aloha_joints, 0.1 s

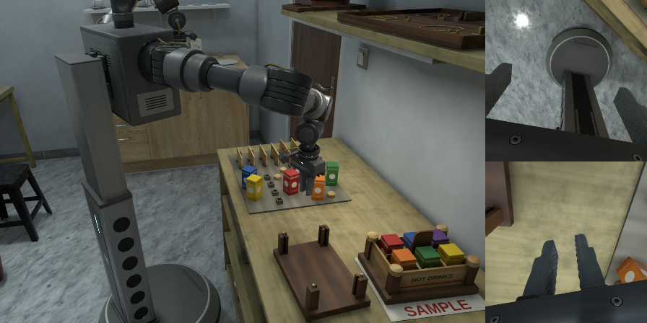R joints 85 79 -110 108 -67 -8 124, 363 -532 154, 0 0 -100, 10 99 0, 20. L joints 136 29 -111 144 -59 25 -155, 338 189 421, 0 0 -100, 0 -100 0, 110. Torso joints 868. Base. Camera -393 -1201 770, 53 71 -46, 79 -61 -2
[2.374, 0.501, -1.942, 2.512, -1.025, 0.444, -2.709, 1.00, 1.488, 1.378, -1.919, 1.889, -1.162, -0.147, 2.157, 0.19, 0.868, 0.000, 0.000, 0.000]

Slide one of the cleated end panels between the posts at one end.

[2.375, 0.502, -1.942, 2.510, -1.026, 0.445, -2.711, 1.00, 1.483, 1.250, -1.924, 1.958, -1.171, -0.184, 2.196, 0.19, 0.868, 0.000, 0.000, -0.001]
